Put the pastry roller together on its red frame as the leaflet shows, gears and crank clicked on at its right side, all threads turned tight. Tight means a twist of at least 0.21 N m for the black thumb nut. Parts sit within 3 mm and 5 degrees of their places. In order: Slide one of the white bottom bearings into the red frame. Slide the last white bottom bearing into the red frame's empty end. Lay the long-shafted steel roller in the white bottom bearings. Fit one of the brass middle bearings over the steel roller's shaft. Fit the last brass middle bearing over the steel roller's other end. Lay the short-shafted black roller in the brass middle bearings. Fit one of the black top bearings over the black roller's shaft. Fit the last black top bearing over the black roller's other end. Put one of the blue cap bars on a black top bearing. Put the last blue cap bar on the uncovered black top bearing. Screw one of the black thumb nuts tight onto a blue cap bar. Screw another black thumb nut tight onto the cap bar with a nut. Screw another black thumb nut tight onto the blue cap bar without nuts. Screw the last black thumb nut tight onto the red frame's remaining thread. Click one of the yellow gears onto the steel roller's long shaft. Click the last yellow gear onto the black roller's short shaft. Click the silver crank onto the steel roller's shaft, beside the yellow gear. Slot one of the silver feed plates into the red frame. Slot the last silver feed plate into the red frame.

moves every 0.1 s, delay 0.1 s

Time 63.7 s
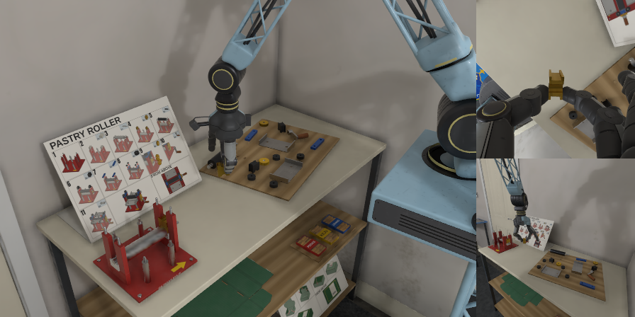C531 R491672525497600506484494599012t500481675i530595676m500516677r470594676e560512498

R457488450501518501500e484506465
R457488450501518501500
R457488450500518501500
R457488450500517501500
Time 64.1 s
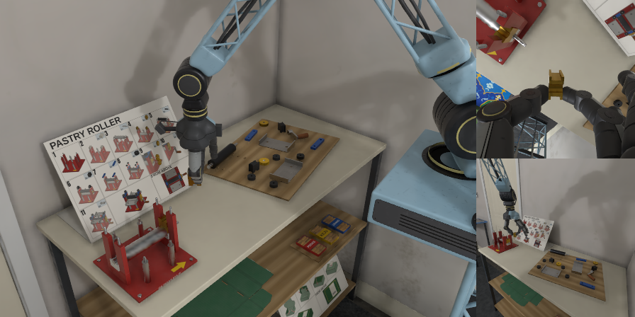C531 R473666504499600507511493599012t500481675i530595676m500516677r470594676e552515483

R457488451500517501500
R457488450500518501500
R457488450501518500500
R457490450501518500500
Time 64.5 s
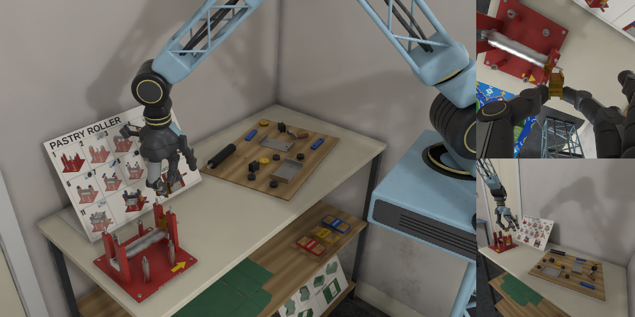C531 R454661484500600507536493593012t500481675i530595676m500516677r470594676e545521469

R457496450500518501500
R459505453500517501500
R466518461500514501500
R475527471500510501500
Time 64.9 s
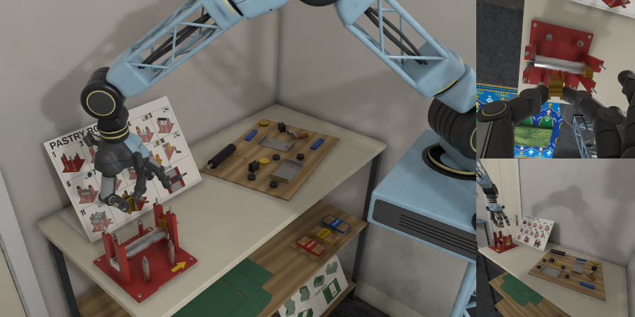C531 R436659463503600508559492580012t500481675i530595676m500516677r470594676e535533456

R487527485500505501500e486521494
R495519495
R499509501
R501503501
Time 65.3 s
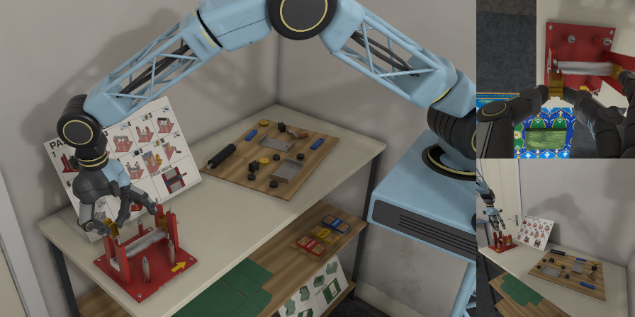C531 R429669454503600508567492574012t500481675i530595676m500516677r470594676e528543451

hold
hold
R500500501500501500500
hold
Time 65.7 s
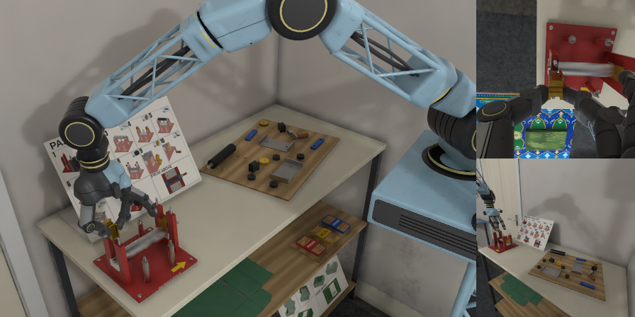C531 R429669455503600508566493574012t500481675i530595676m500516677r470594676e528543452

R501501500501500502500
R501503499502500503500
R502504498502500503500
R501506499
